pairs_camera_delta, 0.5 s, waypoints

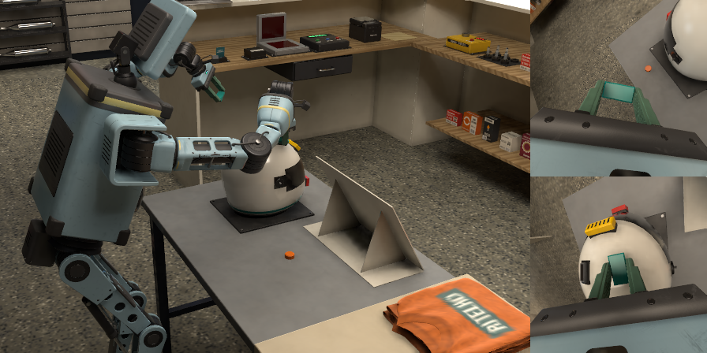R 61 -134 2317, 3 69 72, 44 64 -63, 25. L -176 -316 2518, 56 62 54, -25 76 -60, 47. Base. Camera 1139, 0 -91 -42

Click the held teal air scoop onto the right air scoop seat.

R: position x=+1 y=-2 z=-1 rotation rx=-0.7 ry=-0.1 rz=+0.1 grip=+19 | L: position x=+0 y=-1 z=+0 rotation rx=+0.0 ry=+0.0 rz=-0.1 grip=-14 | base forward=+0 left=+0 turn_left=+0.0
